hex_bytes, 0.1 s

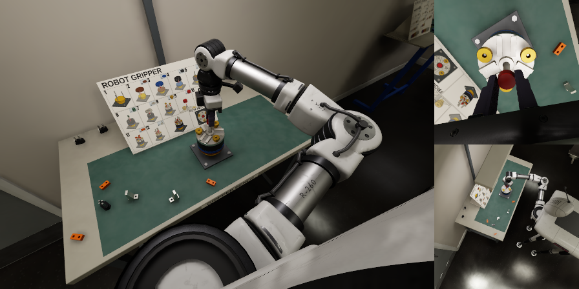R -24 436 466, -3 100 -2, 26 -1 -97, 25. Base. Head -21 51. Camera 1470, 0 78 63, 100 0 0

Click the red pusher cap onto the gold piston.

7FA7FF81A800800800FFF800800800800800
